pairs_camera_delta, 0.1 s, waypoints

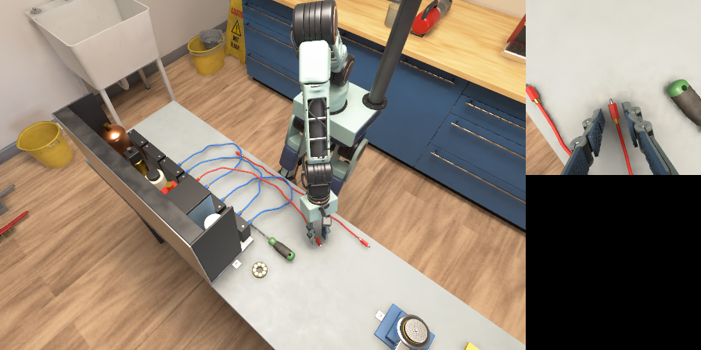R 182 199 994, 12 74 66, -91 34 -21, 32. Base. Camera 976, -2 -57 -82

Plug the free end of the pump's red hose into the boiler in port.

position x=+1 y=+10 z=+17 rotation rx=+0.0 ry=-0.3 rz=-0.4 | base forward=+0 left=-1 turn_left=+0.0
